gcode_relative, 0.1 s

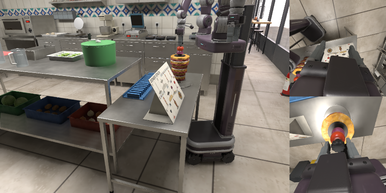R 270 -112 1056, -1 0 -100, -36 -93 0, 53. L 126 478 1167, 2 10 -100, 71 70 8, 77. Base. Camera 651 1520 1328, -4 -91 -41, -100 5 -3

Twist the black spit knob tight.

T1 G91 G1 X0.0 Y0.1 Z0.0 A-0.2 B-0.2 C13.2 S53.5
